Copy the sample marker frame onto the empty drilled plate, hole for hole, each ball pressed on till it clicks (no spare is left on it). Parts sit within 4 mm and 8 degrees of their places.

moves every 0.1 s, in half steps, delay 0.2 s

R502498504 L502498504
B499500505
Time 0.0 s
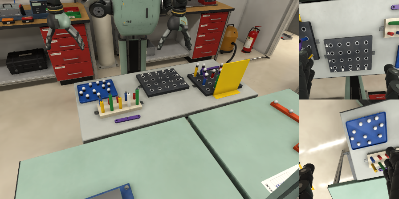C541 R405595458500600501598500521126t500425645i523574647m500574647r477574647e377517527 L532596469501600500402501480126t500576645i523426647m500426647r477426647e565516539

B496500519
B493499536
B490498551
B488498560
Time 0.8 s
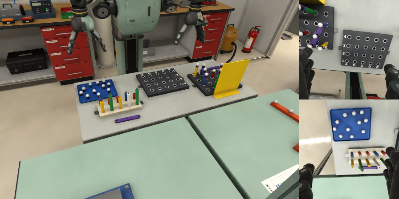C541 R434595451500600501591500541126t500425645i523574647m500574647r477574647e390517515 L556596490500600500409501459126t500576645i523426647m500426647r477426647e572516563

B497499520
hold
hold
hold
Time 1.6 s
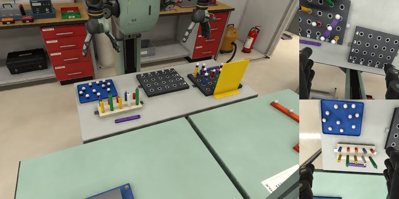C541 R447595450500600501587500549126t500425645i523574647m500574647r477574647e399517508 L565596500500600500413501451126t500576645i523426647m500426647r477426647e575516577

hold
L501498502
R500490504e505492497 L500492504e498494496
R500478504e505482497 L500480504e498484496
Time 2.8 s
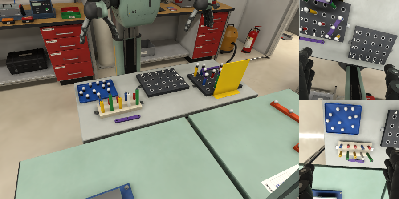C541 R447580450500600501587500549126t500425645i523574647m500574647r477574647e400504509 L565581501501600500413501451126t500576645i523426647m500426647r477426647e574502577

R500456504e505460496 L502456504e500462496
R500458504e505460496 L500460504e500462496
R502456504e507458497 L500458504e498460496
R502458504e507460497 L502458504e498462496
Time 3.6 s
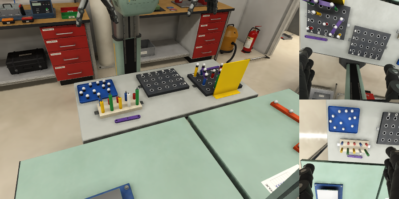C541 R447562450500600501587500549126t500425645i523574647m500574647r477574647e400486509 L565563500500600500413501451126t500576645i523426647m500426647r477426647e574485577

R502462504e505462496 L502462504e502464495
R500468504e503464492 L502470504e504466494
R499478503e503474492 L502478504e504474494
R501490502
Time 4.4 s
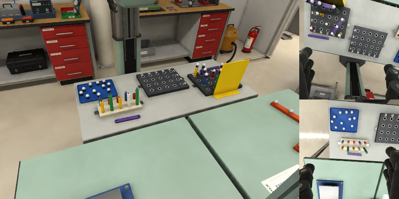C541 R447552450500600501587500549126t500425645i523574647m500574647r477574647e399474508 L565553500500600501413501451126t500576645i523426647m500426647r477426647e575472577

hold
Ri500505498r500505498
Ri500514493r500514493
Ri500523487r500523487
hold
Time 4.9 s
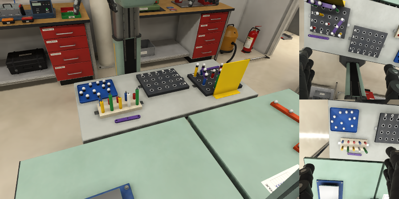C541 R447552450500600501587500549126t500425645i523576646m500574647r477576646e399474508 L565552500500600500413501451126t500576645i523426647m500426647r477426647e575472577

Ri500513491r500513491
Ri500510492r500510492 L500498504
hold
hold
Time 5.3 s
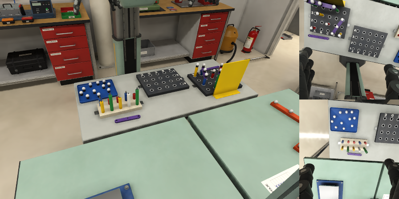C541 R447552450500600501587500549126t500425645i523596635m500574647r477596635e399474508 L565553500500600500413501451126t500576645i523426647m500426647r477426647e575472577

hold
R499496503
R492496502499502498500
R485494500497504499500
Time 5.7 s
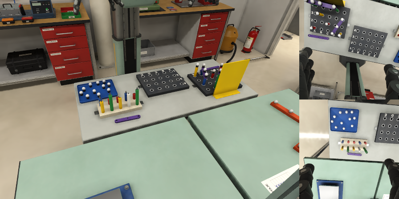C541 R447552450500600501587500549126t500424645i523603629m500574647r477603629e399474508 L565552500500600500413501451126t500576645i523426647m500426647r477426647e575472577

R477494498497504499500
R469492495498506496500
R461492492497508495500e478502510
R452494491496510495500e474502514
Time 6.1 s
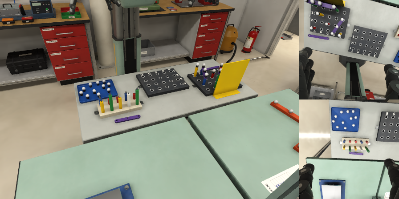C541 R443551449501600500588499547126t500424645i523603629m500574647r477603629e397474509 L565552500500600500413501451126t500576645i523426647m500426647r477426647e575472577

R446494492495512494500e468506517
R439496493497512493500e464512517
R432498492497512493500e460514518
R429504493496514491500e456518520
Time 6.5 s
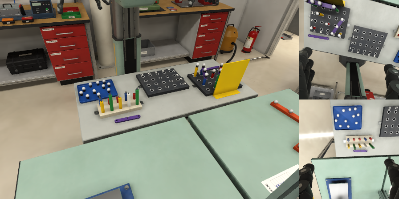C541 R432550446506600497592496540126t500424645i523603629m500574647r477603629e390475513 L565553500500600500413501451126t500576645i523426647m500426647r477426647e575472577

R428510496498516490500e453524522
R427516499498514490500e452530520
R428524501499514487500e450534521
R429532504499514487500e448540520
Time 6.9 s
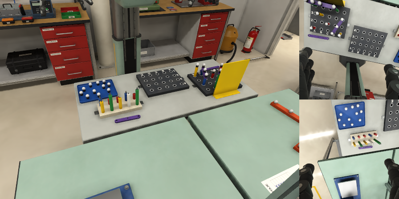C541 R416552445513599494595489530126t500424645i523603629m500574647r477603629e379480518 L565552500500600500413501451126t500576645i523426647m500426647r477426647e575472577

R434540509500512487500e449546519
R441552510502512486500e452554516
R450560510502510486500
R461568511503506483500
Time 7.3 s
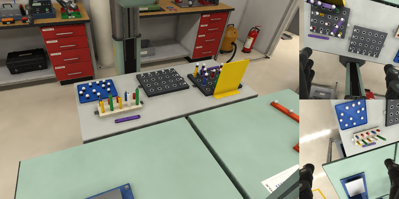C541 R402561445523597492595479521126t500424645i523603629m500574647r477603629e367489523 L565552500500600500413501451126t500576645i523426647m500426647r477426647e575472577

R475574512505504482500
R488582512506502484500e470570496
R503584512504500485500e475578489
R521586512506496484500e482578484
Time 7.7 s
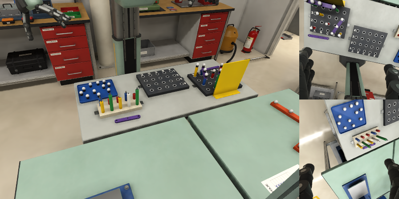C541 R394577447536593494593466516126t500424645i523603629m500574647r477603629e358503526 L565552500500600500413501451126t500576645i523426647m500426647r477426647e575472577

R534584511507494486500e491576476
R548584509505490487500e497578470
R558578506504488489500e507572464
R570572507504486489500e515566460
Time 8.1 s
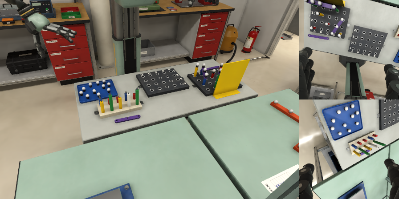C541 R400596448547588500587454517126t500424645i523603629m500574647r477603629e353519523 L565552500501600500413501451126t500576645i523426647m500426647r477426647e575472577

R579566508503482492500e522560452
R582558506501480493500
R588550504500478496500
R586544504499476498500e540538444
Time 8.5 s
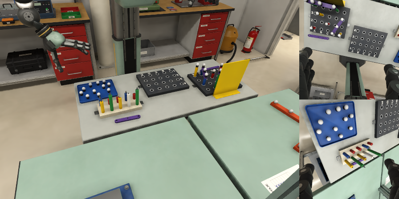C541 R416611449552585508581447527126t500424645i523603629m500574647r477603629e356533515 L565552500500600500413501451126t500576645i523426647m500426647r477426647e575472577

R582534502496474500500e544524447
R579524499493474503500e547510445
R572520499494474505500e552504445
R563514497492476506500e549496449
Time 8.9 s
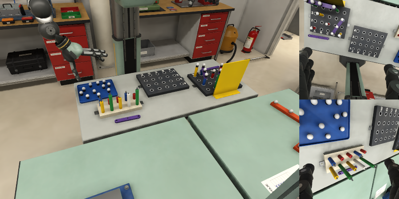C541 R434621449551584517574447542126t500424645i523603629m500574647r477603629e364540504 L565553500501600500413501451126t500576645i523426647m500426647r477426647e575472577

R553508495491476509500e551488457
R545504492490476511500e553480458
R533500491490476511500e550478461
R524494489489476514500e549470464
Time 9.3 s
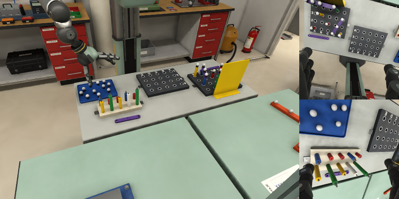C541 R446624447542588521567454558126t500424645i523603629m500574647r477603629e374540494 L565552500501600500413501451126t500576645i523426647m500426647r477426647e575472577

R516492486489478514500e547464467
R507488481489480514500e547466474
R497486479490482516500e545466477
R493482479488484517500e536462483
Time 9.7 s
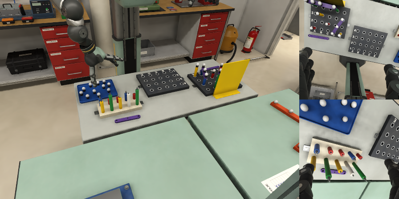C541 R450623444530593520560466573126t500424645i523603629m500574647r477603629e384533487 L565552500501600500413501451126t500576645i523426647m500426647r477426647e575472577

R490478478489486514500e532462488
R487476477489488514500e533462489
R485476478491490513500e533462491
R484476481492492512500e528468494
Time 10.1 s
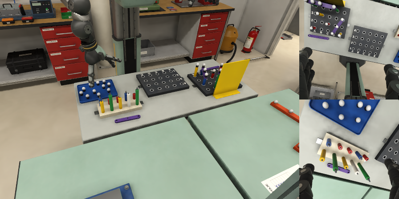C541 R448620438517597515553478582126t500424645i523603629m500574647r477603629e391525483 L565552500501600500413501451126t500576645i523426647m500426647r477426647e575472577

R485478483492492510500e524472495
R486480484492494510500e521474497
R488482488493496508500
R490484492496496506500
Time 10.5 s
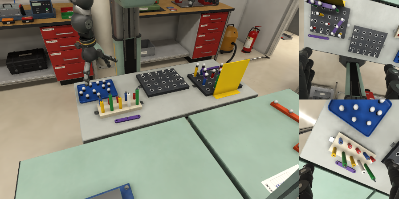C541 R444615433508599509550488586126t500424645i523603629m500574647r477603629e396518482 L565552500500600500413501451126t500576645i523426647m500426647r477426647e575472577

R491488495498498505500
R497490497
R501494502498500501500
hold
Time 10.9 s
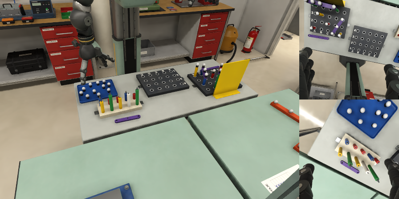C541 R442613430504600507548492587126t500424645i523603629m500574647r477603629e397515482 L565552500501600500413501451126t500576645i523426647m500426647r477426647e575472577

hold
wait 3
R501496506
hold
hold
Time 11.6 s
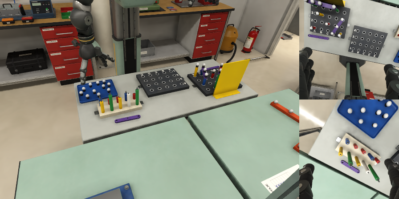C541 R442612430504600506548493587126t500424645i523603629m500574647r477603629e397515483 L565552500500600500413501451126t500576645i523426647m500426647r477426647e575472577

hold
R500506504t500503500m500497500 L506510513
R500514504t500507500m500494500 L511522524
R502516504t500509500m500491500 L517538536
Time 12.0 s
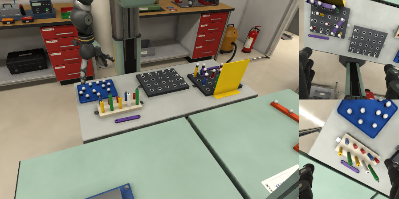C541 R442612431504600506548493587126t500424645i523603629m500574647r477603629e397515483 L565552500500600500413501451126t500576645i523426647m500426647r477426647e575472577

R503514505t500511500m500490500e504518494 L522550547
R501516506t500510500m500489500e500520496 L529562557
R500516504t500508500m500489500e504520494 L531570563
R500516504t500506499m500489499e506520493 L530572565
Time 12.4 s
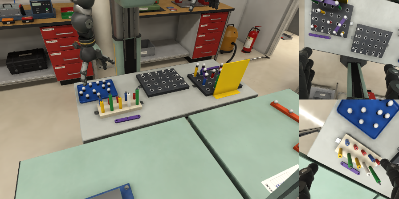C541 R442616431503600506548493587113t500433645i523603629m500564647r477603629e397517482 L568560507501600500413501451126t500576645i523426647m500426647r477426647e583475582

R500516504t500505499m500489499e506520493 L531574567
R500516504t500506500m500489500 L531576567e561554536
R500516504t500507500m500489500 L531574567e559562537
R502516504t500509500m500489500 L533574566e551556538
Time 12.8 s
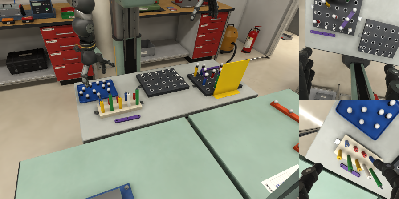C541 R442620431503600506548493587092t500442645i523603629m500551646r477603629e396521481 L575576520501600500413501451126t500576645i523426647m500426647r477426647e595482591

R500516504t500509500m500488500 L534574568e550562541
R500516504t500509499m500488500 L533576566e546564543
R499516503t500509499m500489500 L532576564e537560542
R499516503t500509500m500495500e506518495 L529574564500500500500e536570545
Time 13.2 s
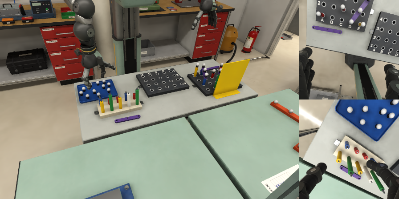C541 R442624431503600506548493587071t500450645i523603629m500538646r477603629e397523481 L583593534501600500413501451126t500576645i523426647m500426647r477426647e607495600

R499518503t500509500m500495500e506520495 L529574564
R500516504t500510500e505518496 L524564553
R500516504t500511500m500498500e507512497 L519554542e515544528
R497518503t500503500i500499501m500494499r500499501 L513540527e511538519
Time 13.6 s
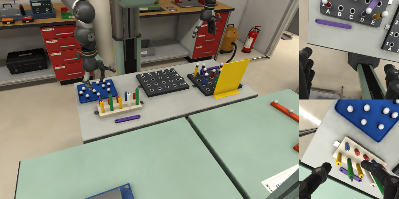C541 R442628431503600506548493587053t500459645i523603629m500529647r477603629e397526480 L590610547500600500413500451126t500576645i523426647m500426647r477426647e615510611

R499518503t500515497i500496504m500476492r500496504 L506526517e506528508
R499518503t500502500i500499500m500501500r500499500 L502510508
R499516503t500504500i500501499r500501499
R497516503i500502498m500513504r500502498
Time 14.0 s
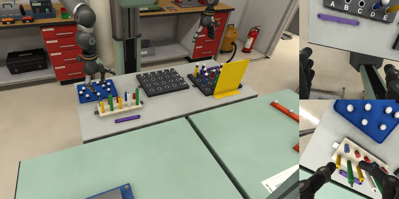C541 R442632432503600506548493587036t500467645i523602630m500521645r477602630e397529480 L593619554500600500413500451126t500576645i523426647m500426647r477426647e618518617

R499516503
R499516503e507520497
R499516503e503522497
R499518503
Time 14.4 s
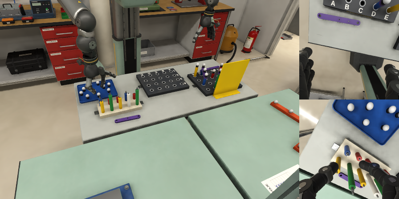C541 R442636432503600506548493587037t500471645i523602629m500526647r477602629e398531480 L593619554500600500413500451126t500576645i523426647m500426647r477426647e618518617

R499518503 L499500503
R499516503
R499516503
R500516504
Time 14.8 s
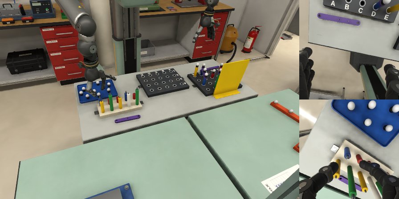C541 R442640432503600506548493587038t500471645i523602629m500527647r477602629e398534479 L593619554500600500413500451126t500576645i523426647m500426647r477426647e618518617

R500516504
R499516503
R499516503
R499510503
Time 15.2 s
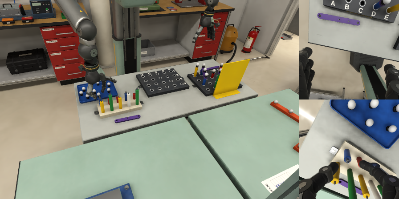C541 R442644432503600506548493587038t500471645i523602629m500527647r477602629e399536479 L593620554500600500413500451126t500576645i523426647m500426647r477426647e618518617

hold
hold
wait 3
R498498501 L499498503
hold
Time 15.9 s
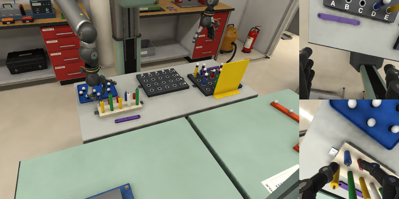C541 R442647432504600506548493587038t500471645i523602629m500527647r477602629e399537479 L593620554500600500413500451126t500576645i523426647m500426647r477426647e618518617

hold
L499498503
hold
R499500503t500501501m500498500
R501516502t500504501m500495500
R504532500t500504500m500494500
R503530503t500505500m500495500
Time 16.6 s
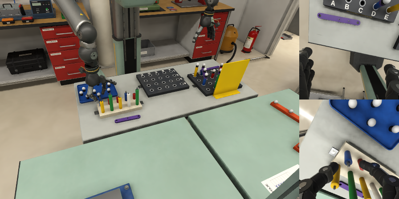C541 R442647432504600506548493587037t500471645i523602629m500526647r477602629e399537479 L593619554500600500413500451126t500576645i523426647m500426647r477426647e618518617

R501518502t500506500m500494500
R499508503m500494500
Rt500505500m500494500
Rt500506500m500494500
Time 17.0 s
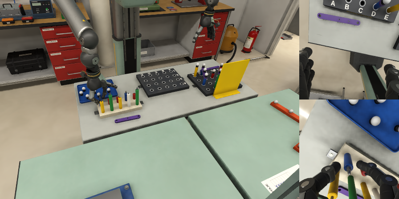C541 R442653432503600506548493587026t500476645i523602629m500520647r477602629e402541478 L593619554500600500413500451126t500576645i523426647m500426647r477426647e618518617

Rt500506500m500494500
Rt500506500m500494500
Rt500503499m500495498
Rt500508496i500496503m500486493r500496503
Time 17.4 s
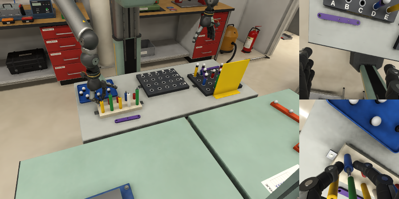C541 R442653432504600506548493587015t500482645i523602629m500514647r477602629e402541478 L593619554500600500413500451126t500576645i523426647m500426647r477426647e618518617

R499496503t500514493i500494505m500478488r500494505
R499482503t500516493i500494505m500476488r500494505
R501464502t500516493i500494505r500494505
R503442503i500494505r500494505
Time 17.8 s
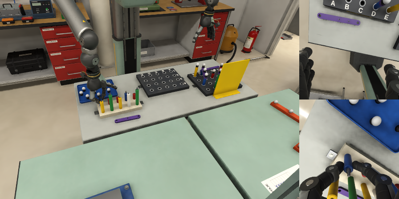C541 R442653432504600506548493587011t500483645i523599631m500512646r477599631e402541478 L593619554500600500413500451126t500576645i523426647m500426647r477426647e618518617

R509426509i500493505r500493505
R530420526i500493504r500493504
R551432544i500493504r500493504e504466500
R572454559i500493504r500493504e515474495
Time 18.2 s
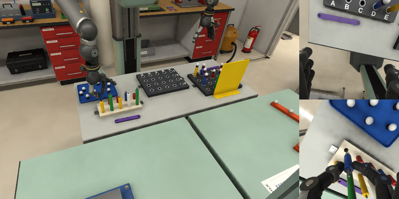C541 R443642432504600506548493587011t500483645i523593637m500512646r477593637e398535479 L593619554500600500413500451126t500576645i523426647m500426647r477426647e618518617

R583480570i500493504r500493504
R586502571i500493504r500493504
R588512572502500499500
R586518571
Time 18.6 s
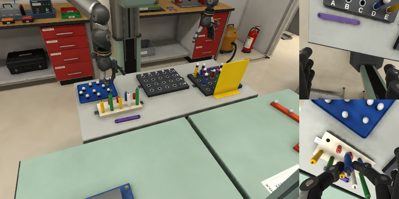C541 R460632446503600506548494588011t500483645i523583643m500512646r477583643e402531478 L593619554500600500413500451126t500576645i523426647m500426647r477426647e618518617

R585520569e560512483
R584524571e568514484
R586522571i500498500r500498500e573518486
R583524570e576520489
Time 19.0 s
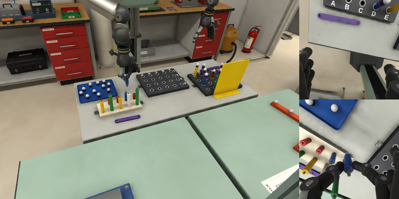C541 R476636458503600506548493587011t500483645i523580645m500512646r477580645e410533476 L593619554500600500413500451126t500576645i523426647m500426647r477426647e618518617

R582524568e581520493
R569524558
R555524547
R534518531
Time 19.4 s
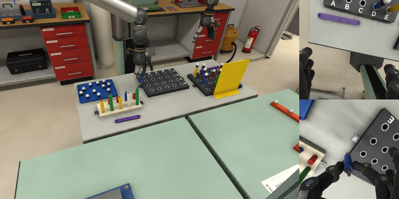C541 R495642473503600506548494588011t500483645i523577645m500512646r477577645e427537473 L593619554500600500413500451126t500576645i523426647m500426647r477426647e618518617

R517516518501500497500
R505508506
R499502503
hold
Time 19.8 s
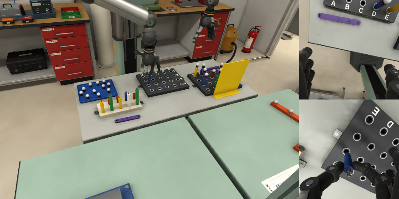C541 R504646480503600506548493588011t500483645i523578645m500512646r477578645e436541473 L593619554500600500413500451126t500576645i523426647m500426647r477426647e618518617

hold
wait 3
R496498500
hold
hold
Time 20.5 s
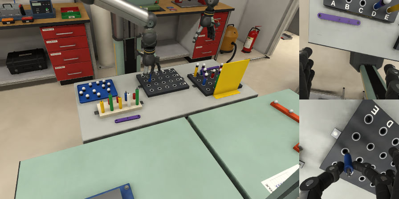C541 R504647480504600506548493588011t500483645i523578645m500512646r477578645e436541474 L593619554500600500413500451126t500576645i523426647m500426647r477426647e618518617

hold
R493500499
R490504498
R492506497
R496508500
